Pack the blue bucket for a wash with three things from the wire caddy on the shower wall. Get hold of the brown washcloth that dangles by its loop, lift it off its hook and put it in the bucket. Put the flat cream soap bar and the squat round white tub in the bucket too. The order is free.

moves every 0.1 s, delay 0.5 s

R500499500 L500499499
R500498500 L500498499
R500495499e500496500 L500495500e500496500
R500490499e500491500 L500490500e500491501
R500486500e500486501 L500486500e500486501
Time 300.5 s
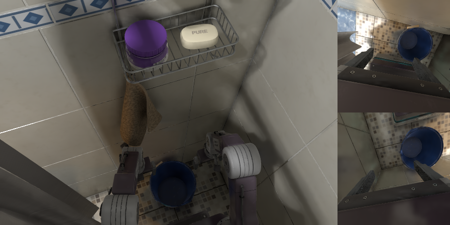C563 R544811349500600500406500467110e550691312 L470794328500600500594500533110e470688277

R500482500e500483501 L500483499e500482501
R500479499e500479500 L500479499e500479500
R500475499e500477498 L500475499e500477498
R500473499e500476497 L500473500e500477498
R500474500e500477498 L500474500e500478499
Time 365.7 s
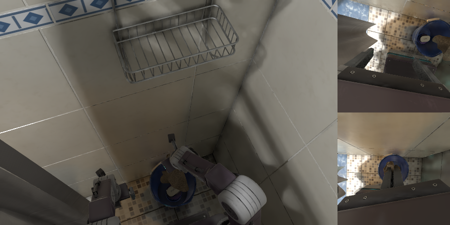C563 R504781344488594532582492556003e545678284 L450794303500600500594500533110e463679261

hold
hold
hold
hold
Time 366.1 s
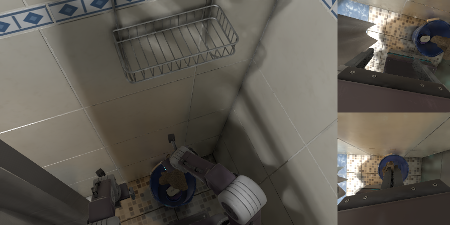C563 R504781344488594532582491556003e545678284 L450794303500600500594500533110e463680261

hold
hold
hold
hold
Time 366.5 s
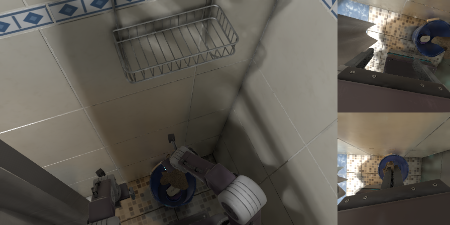C563 R504781344488594532582491556003e545678284 L450794303500600500594500533110e463680261

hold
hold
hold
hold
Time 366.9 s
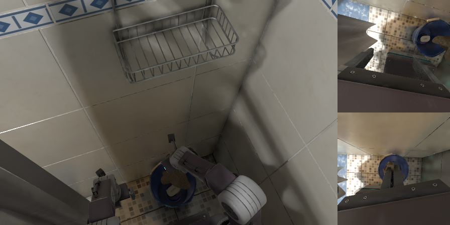C563 R504781344488594532582491556003e545678284 L450794303500600500594500533110e463680261

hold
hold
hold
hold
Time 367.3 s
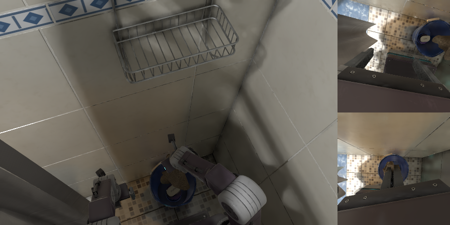C563 R504781344488594532582491556003e545678284 L450794303500600500594500533110e463680261

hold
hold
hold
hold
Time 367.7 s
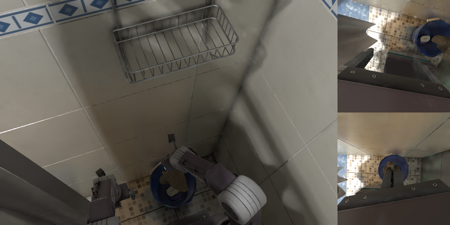C563 R504781344488594532582491556003e545678284 L450794303500600500594500533110e463680261

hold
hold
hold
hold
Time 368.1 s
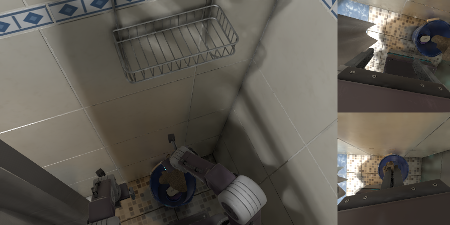C563 R504781344488594532582491556003e545678284 L450794303500600500594500533110e463680261

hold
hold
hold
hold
